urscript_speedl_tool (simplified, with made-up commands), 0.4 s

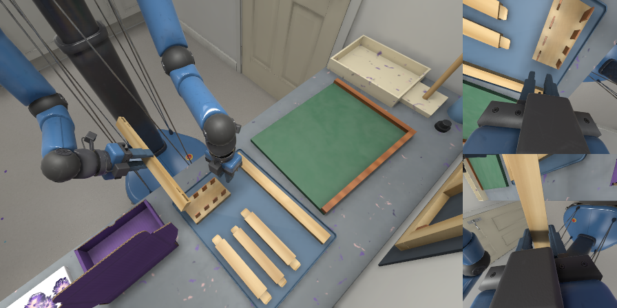R -291 627 353, 54 71 46, -54 71 -46, 36. L -46 667 313, 0 100 -5, -81 3 58, 22. Base. Camera 776, -4 86 50, 100 4 0

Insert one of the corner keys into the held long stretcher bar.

right: speedl(in_tool([0.000, 0.000, 0.000, 0.00, 0.00, 0.00]), a=5)
right: rq_move(255)
left: speedl(in_tool([0.061, -0.023, 0.065, -0.10, -0.09, 0.44]), a=5)
left: rq_move(196)
set_base([0.000, 0.000, 0.000])
